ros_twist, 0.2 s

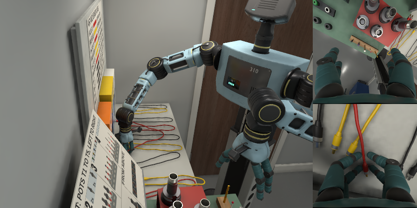R 479 -345 815, 0 1 -100, 13 99 1, 10, tips 19 -14 131, 19 12 131, -19 19 131, -19 -14 131. L 470 273 1174, 0 0 -100, 0 -100 0, 112, tips 19 66 131, 19 -66 131, -19 -66 131, -19 66 131. Base. Camera 952 484 1646, -54 -68 -49, -80 60 5

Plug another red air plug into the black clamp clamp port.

right_twist: {linear: {x: 0.001, y: 0.001, z: 0.015}, angular: {x: 0.00, y: 0.00, z: 0.00}}
right_gripper: {position: 0.005}
right_thumb: {thumb_x: 0.000, thumb_y: 0.013, thumb_z: 0.000}
right_index: {index_x: 0.000, index_y: -0.010, index_z: 0.000}
right_middle: {middle_x: 0.000, middle_y: 0.000, middle_z: 0.000}
right_ring: {ring_x: 0.000, ring_y: 0.007, ring_z: 0.000}
left_twist: {linear: {x: 0.000, y: 0.000, z: 0.000}, angular: {x: 0.00, y: 0.00, z: 0.00}}
left_gripper: {position: 0.112}
left_thumb: {thumb_x: 0.000, thumb_y: 0.000, thumb_z: 0.000}
left_index: {index_x: 0.000, index_y: 0.000, index_z: 0.000}
left_middle: {middle_x: 0.000, middle_y: 0.000, middle_z: 0.000}
left_ring: {ring_x: 0.000, ring_y: 0.000, ring_z: 0.000}
cmd_vel: {linear: {x: 0.000, y: 0.000}, angular: {z: 0.00}}
